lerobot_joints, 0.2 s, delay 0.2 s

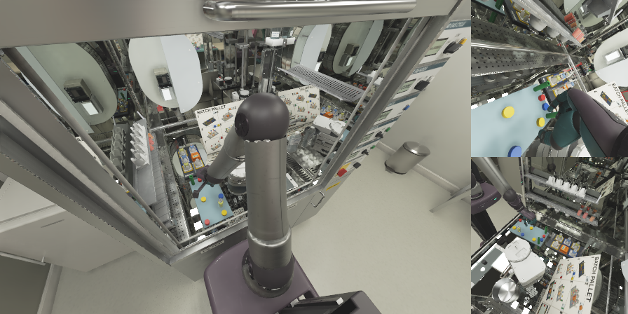R joints 11 28 19 126 23 -14 -53, 502 51 111, 13 -22 -97, 90 44 2, 25, tips 15 19 124, 15 74 126, 7 43 74, -10 40 66, -22 39 59. Torso joints 747. Base. Camera 15 120 784, 63 -29 -72, -42 -91 0
{"j1.pos": 11.2, "j2.pos": 28.3, "j3.pos": 19.2, "j4.pos": 125.6, "j5.pos": 23.0, "j6.pos": -14.3, "j7.pos": -52.8, "grip.pos": 26, "thumb_x.pos": 15.2, "thumb_y.pos": 18.9, "thumb_z.pos": 124.3, "index_x.pos": 15.1, "index_y.pos": 74.3, "index_z.pos": 125.8, "middle_x.pos": 6.6, "middle_y.pos": 43.1, "middle_z.pos": 73.7, "ring_x.pos": -10.3, "ring_y.pos": 40.3, "ring_z.pos": 65.7, "little_x.pos": -21.6, "little_y.pos": 38.7, "little_z.pos": 59.1, "t1.pos": 747.1, "forward.pos": 0.0, "left.pos": 0.0, "turn_left.pos": 0.0}

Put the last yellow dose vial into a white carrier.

{"j1.pos": 26.7, "j2.pos": 24.6, "j3.pos": 29.0, "j4.pos": 140.5, "j5.pos": 13.6, "j6.pos": -20.6, "j7.pos": -42.2, "grip.pos": 26, "thumb_x.pos": 15.3, "thumb_y.pos": 19.0, "thumb_z.pos": 124.3, "index_x.pos": 15.6, "index_y.pos": 74.0, "index_z.pos": 125.7, "middle_x.pos": 6.6, "middle_y.pos": 43.2, "middle_z.pos": 73.8, "ring_x.pos": -10.4, "ring_y.pos": 40.6, "ring_z.pos": 65.8, "little_x.pos": -21.4, "little_y.pos": 38.7, "little_z.pos": 59.1, "t1.pos": 747.1, "forward.pos": -0.1, "left.pos": -0.2, "turn_left.pos": 0.0}
